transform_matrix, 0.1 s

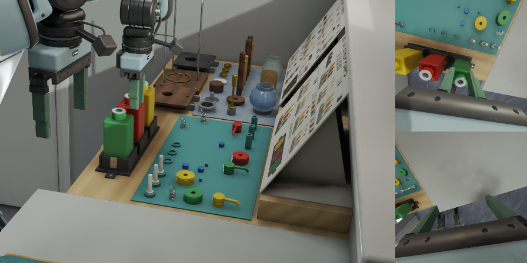R 443 -263 309, 0 0 -100, 0 -100 0, 110. L 400 153 169, 0 0 -100, 10 -99 0, 31. Base. Camera 887 -1062 717, -24 87 -43, 95 30 6
right matrix: 1.000 0.000 0.000 0.443 0.000 -1.000 -0.005 -0.263 0.000 0.005 -1.000 0.309; gripper: 0.110
left matrix: 0.995 0.102 -0.004 0.400 0.102 -0.995 0.001 0.153 -0.004 -0.002 -1.000 0.169; gripper: 0.031
base: 0.000 0.000 0.000

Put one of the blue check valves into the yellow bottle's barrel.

right matrix: 1.000 0.000 -0.001 0.443 0.000 -1.000 -0.005 -0.263 -0.001 0.005 -1.000 0.308
left matrix: 0.995 0.102 -0.001 0.441 0.102 -0.995 0.002 0.165 -0.001 -0.002 -1.000 0.136
